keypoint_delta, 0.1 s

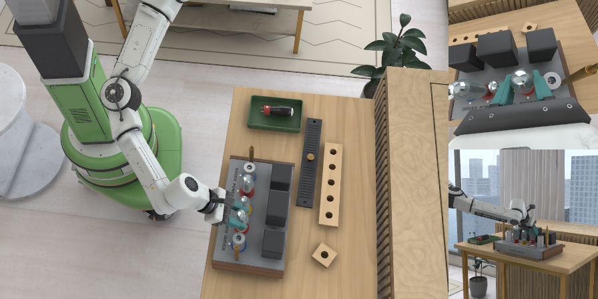R 9 1291 491, 70 71 -9, -12 0 -99, 41. Base. Camera 1427, -3 87 49, 100 3 0

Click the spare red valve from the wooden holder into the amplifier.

R500509500499501490501501509 B500500500
